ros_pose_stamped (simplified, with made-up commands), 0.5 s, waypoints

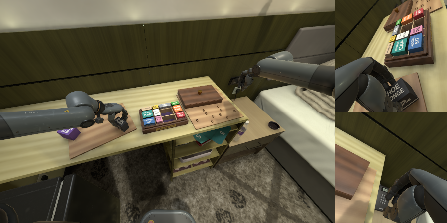R 729 -419 141, -1 1 -100, 100 0 -1, 13, tips 17 32 124, 25 62 125, 6 62 124, -13 40 66. L 530 256 62, 0 1 -100, -82 57 1, 35, tips 16 -19 124, 26 -71 125, 6 -70 125, -13 -40 66. Base. Camera 130 1 563, 69 1 -73, 2 -100 0
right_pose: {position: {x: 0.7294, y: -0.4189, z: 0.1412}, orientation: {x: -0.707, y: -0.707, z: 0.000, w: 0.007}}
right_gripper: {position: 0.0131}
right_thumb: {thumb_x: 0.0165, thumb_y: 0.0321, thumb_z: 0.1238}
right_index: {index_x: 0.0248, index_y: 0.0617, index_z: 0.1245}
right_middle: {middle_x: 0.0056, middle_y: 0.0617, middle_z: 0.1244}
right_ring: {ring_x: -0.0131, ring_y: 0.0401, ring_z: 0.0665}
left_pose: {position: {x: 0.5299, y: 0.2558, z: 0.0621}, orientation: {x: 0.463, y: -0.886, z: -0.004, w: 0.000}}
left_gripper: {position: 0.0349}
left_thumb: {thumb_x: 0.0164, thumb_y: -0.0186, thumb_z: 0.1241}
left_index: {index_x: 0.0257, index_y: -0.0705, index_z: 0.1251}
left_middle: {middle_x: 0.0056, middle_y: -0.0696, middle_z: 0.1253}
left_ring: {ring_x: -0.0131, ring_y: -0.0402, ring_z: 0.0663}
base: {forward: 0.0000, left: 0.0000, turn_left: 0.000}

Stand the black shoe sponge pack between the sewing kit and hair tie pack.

right_pose: {position: {x: 0.7297, y: -0.4189, z: 0.1410}, orientation: {x: -0.707, y: -0.707, z: 0.000, w: 0.007}}
right_gripper: {position: 0.0130}
right_thumb: {thumb_x: 0.0166, thumb_y: 0.0322, thumb_z: 0.1238}
right_index: {index_x: 0.0247, index_y: 0.0617, index_z: 0.1245}
right_middle: {middle_x: 0.0056, middle_y: 0.0620, middle_z: 0.1244}
right_ring: {ring_x: -0.0133, ring_y: 0.0401, ring_z: 0.0666}
left_pose: {position: {x: 0.5301, y: 0.2558, z: 0.0865}, orientation: {x: 0.463, y: -0.886, z: -0.004, w: 0.001}}
left_gripper: {position: 0.0192}
left_thumb: {thumb_x: 0.0177, thumb_y: -0.0264, thumb_z: 0.1224}
left_index: {index_x: 0.0256, index_y: -0.0660, index_z: 0.1245}
left_middle: {middle_x: 0.0056, middle_y: -0.0641, middle_z: 0.1237}
left_ring: {ring_x: -0.0132, ring_y: -0.0403, ring_z: 0.0611}
